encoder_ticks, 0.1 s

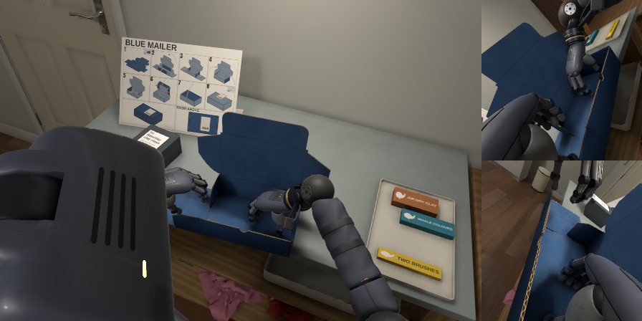R joints 45 24 -48 90 70 -75 -34, 521 -32 817, -2 2 -100, 18 98 1, 54, tips 17 12 124, 21 80 126, 4 82 126, -12 81 122, -27 83 109. L joints 16 48 -23 135 44 -64 10, 450 151 899, 27 -12 -96, -72 63 -28, 52, tips 15 -13 124, 21 -80 126, 4 -80 126, -13 -81 122, -27 -83 109. Torso joints 643. Base. Camera -27 -184 1601, 67 28 -69, 40 -92 1
2565,2316,1507,3070,2850,1193,1660,54,17,12,124,21,80,126,4,82,126,-12,81,122,-27,83,109,2225,2593,1788,3588,2546,1316,2165,52,15,-13,124,21,-80,126,4,-80,126,-13,-81,122,-27,-83,109,643,0,0,2048

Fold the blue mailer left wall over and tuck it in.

2552,2313,1498,3041,2845,1197,1648,39,18,15,125,21,81,126,4,79,128,-12,81,122,-27,83,109,2164,2566,1793,3593,2462,1326,2196,52,15,-13,125,21,-80,126,4,-80,126,-13,-81,122,-27,-83,109,642,0,0,2048
